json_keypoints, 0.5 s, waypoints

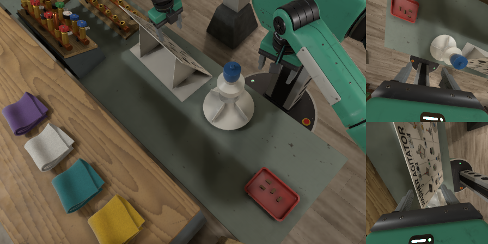R 382 -326 314, -1 0 -100, -100 8 1, 74. L 325 87 407, -1 0 -100, 17 -98 0, 78. Camera 757 266 1076, -19 -35 -92, -72 68 -11
{"right": {"points": [383.3, -326.1, 434.4, 429.2, -329.3, 314.0, 335.3, -322.0, 314.8]}, "left": {"points": [325.8, 87.3, 527.1, 333.7, 38.7, 407.1, 316.6, 135.6, 407.1]}}

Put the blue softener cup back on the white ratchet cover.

{"right": {"points": [383.9, -326.4, 434.1, 429.7, -329.6, 313.7, 335.8, -322.4, 314.5]}, "left": {"points": [326.2, 88.0, 522.7, 333.8, 40.0, 402.4, 316.7, 136.8, 402.9]}}
